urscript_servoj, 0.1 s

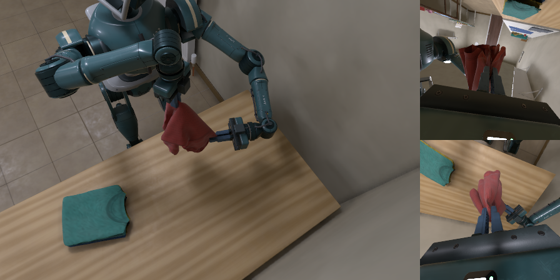R joints 130 14 -89 71 -58 107 -147, 434 -35 1308, 6 4 -100, -51 86 0, 7. L joints 69 33 -70 64 -21 83 89, 507 67 1097, -34 -94 -3, 94 -34 0, 5. Torso joints 430. Base. Camera 846 -243 2010, -33 29 -90, 53 85 8
servoj([2.2604, 0.2439, -1.5577, 1.2453, -1.0043, 1.8715, -2.5667]) # right
rq_move(238) # right
servoj([1.2035, 0.5808, -1.2266, 1.1096, -0.3586, 1.4438, 1.5581]) # left
rq_move(243) # left
set_torso([0.430])
set_base([0.000, 0.000, 0.0000])

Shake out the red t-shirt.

servoj([2.2622, 0.2459, -1.5536, 1.2487, -1.0060, 1.8690, -2.5712]) # right
servoj([1.2052, 0.5619, -1.2314, 1.0814, -0.3625, 1.4633, 1.5521]) # left
rq_move(239) # left
set_base([0.000, 0.000, -0.0001])
